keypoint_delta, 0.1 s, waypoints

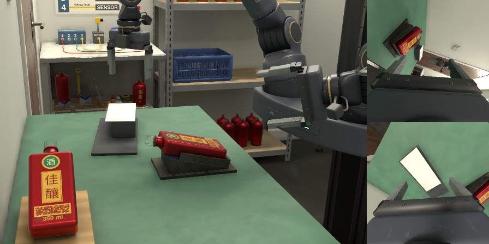R -151 290 1315, 0 100 0, 91 0 -42, 110. L 192 270 974, -91 24 35, -28 -96 -8, 110. Base. Camera 1291, 1 32 95, 100 -2 0

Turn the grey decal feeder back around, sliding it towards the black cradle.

R507486501505501506501499498 L500500499500500502500500501 B501500500
